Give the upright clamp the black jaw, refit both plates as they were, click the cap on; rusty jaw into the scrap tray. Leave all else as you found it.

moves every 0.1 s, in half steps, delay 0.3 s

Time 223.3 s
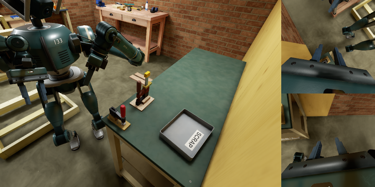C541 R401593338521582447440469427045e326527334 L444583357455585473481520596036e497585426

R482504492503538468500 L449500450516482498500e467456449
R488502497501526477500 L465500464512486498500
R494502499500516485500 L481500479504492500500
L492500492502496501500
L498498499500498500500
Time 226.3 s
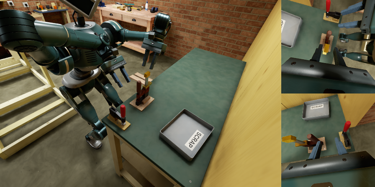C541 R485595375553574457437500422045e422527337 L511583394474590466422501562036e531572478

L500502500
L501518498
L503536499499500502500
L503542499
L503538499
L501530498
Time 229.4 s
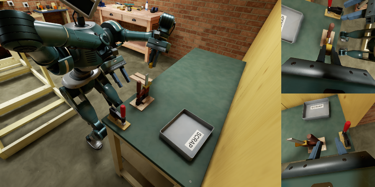C541 R486595375553574457437500422045e422527337 L520585402473590466421500562016e532574485

L512604512
L503606503e489544530
L498606499e489540521
L501604498499500502500
L501594498
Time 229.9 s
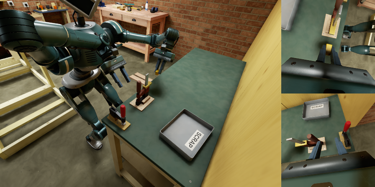C541 R486595375553574457437500422045e422527337 L530606414474590466421500562016e531586500

L500580500
L500556500
L500534500
L500522500
L500518500
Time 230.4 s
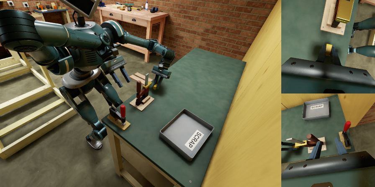C541 R486595375553574457437500422045e422527337 L530633414473590466422500562016e528597504

hold
L500502500
hold
hold
L500500500500500500524
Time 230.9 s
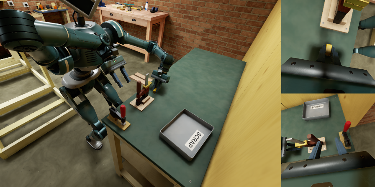C541 R486595375553574457437500422045e422527337 L530639414473590466422500562016e527600505

hold
hold
hold
hold
hold
hold
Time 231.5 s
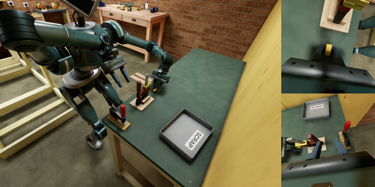C541 R486595375553574457437500422045e422527337 L530639414473590466422500562033e527600505

hold
L500492500
L500476500
L498454499
L497434497
L491420490
L480414481
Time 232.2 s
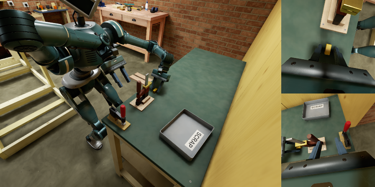C541 R486595375553574457437500422045e422527337 L529636414473590466422500562040e527599505

L470420472e514462467
L465434465501500498500
L467452464
L475468472
L485482483
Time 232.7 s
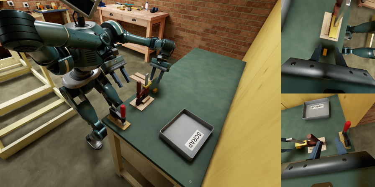C541 R486595375553574457437500422045e422527337 L525614409473590466421500562040e530591499

L494494493
hold
hold
hold
hold
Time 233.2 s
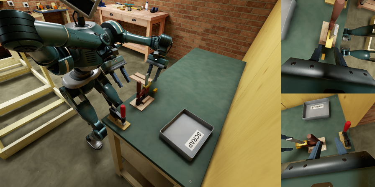C541 R486595375553574457437500422045e422527337 L520608403474590466422500562040e531587492

L495508496
L491518492
L490526487
L490528487
L493524491
L495516496
L498508499499500502500
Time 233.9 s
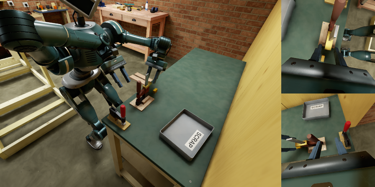C541 R486595375553574457437500422045e422527337 L518611402474590466422500562040e531589491

L500504500
hold
hold
L500498500500500500460
hold
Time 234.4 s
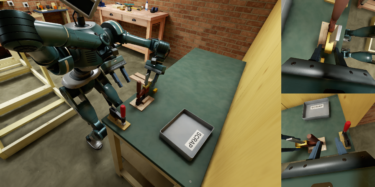C541 R486595375553574457437500422045e422527337 L517615401473590466422500562040e531591490

hold
L500500500
hold
hold
hold
hold
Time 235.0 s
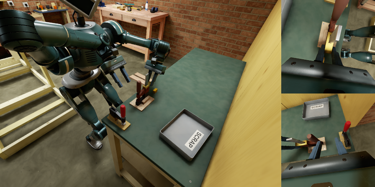C541 R486595375553574457437500422045e422527337 L517615401473590466421500562022e531591490

L500490500
L500476500
L500458500
L500446500
L500436500
L500430500
L500428500
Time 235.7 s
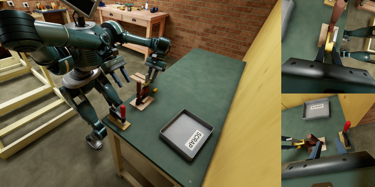C541 R486595375553574457437500422045e422527337 L517609401473590466421500562022e531588489

R501500503 L502432505
R508502512499500497500 L518450525491500507500
R516506524496500494500 L536470543480500516500
R528510540491500490500 L544490556474500521500
R537512551490500487500 L542502555474500520500
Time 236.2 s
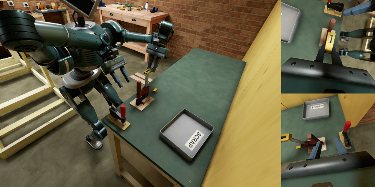C541 R486595375553573457437500422045e422527337 L518590401472589465422500562022e532579485

R540518543492500488500 L532506542480500516500
R537522525495500491500e549504543 L521504526487500510500
R529522504 L511502511
R520518493499500497500 L503500503499500502500
R509510493
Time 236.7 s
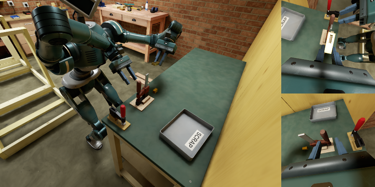C541 R495598386559565452437500422045e438526349 L528589414459575448421500562022e531587503

R503504499
R500500500
hold
hold
hold
R506508496
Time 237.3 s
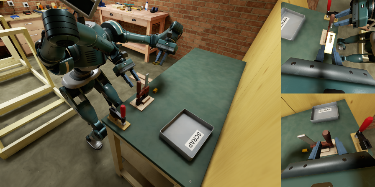C541 R499602385560563452437501422045e442528351 L529589415458574447421500562022e530588505

R513514490
R516518487
R519518486
R516518487
R514514488
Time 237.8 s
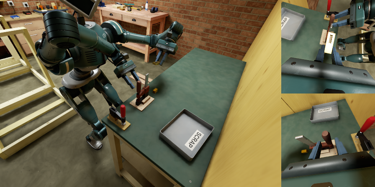C541 R500604383560564452437501422045e443529351 L529589415458574447421500562022e530588505

hold
R503502499
hold
hold
R500500500499500502460
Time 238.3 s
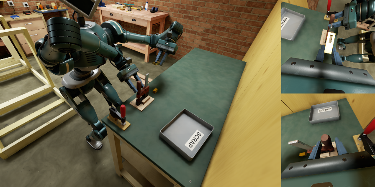C541 R504607381560563452437501422045e444532349 L529589415458574447421500562022e530588505

R500500500499500502460
R500500500500498500460
R500500500500498500464
R500500500500500500500
R500500500
hold
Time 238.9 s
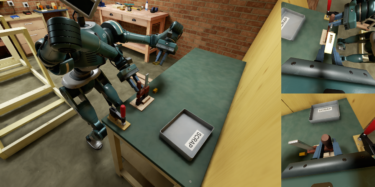C541 R504607381560564452438500422024e444532349 L529589415458574447421500562022e530588505

hold
R500490500
R500476500
R500454500
R500438500e467468497
R500426500e461464499
R498414499e460466498
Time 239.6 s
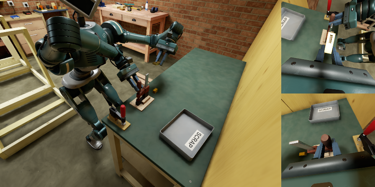C541 R504606381559564452438499422023e444532349 L529589415458574447421500562022e530588505

R498410499e458468495
R500412500e461470499
R501412498e462472501
R502412496e463476500
R513422486e469486496
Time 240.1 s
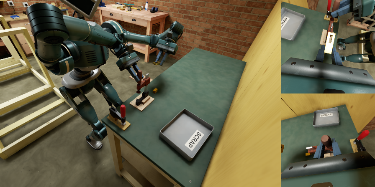C541 R504591381559565452438499422024e435524348 L529589415458574447421500562022e530588505

R527436472502504496500e480496491
R546478452504506500500e502514486
R563524440506504502500e519532480
R568546433505504504500e528540479
R568548433505504504500e531540483
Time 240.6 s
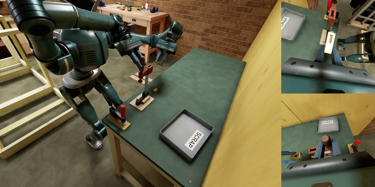C541 R506570378559565452437499422024e427520348 L529589415458574447421500562022e530588505

R567546435505504504500e533540488
R569546436505504504500e534542491
R569548436505504504500e537544494
R569548436506504502500e539544499
R569546436506504502500e542546505
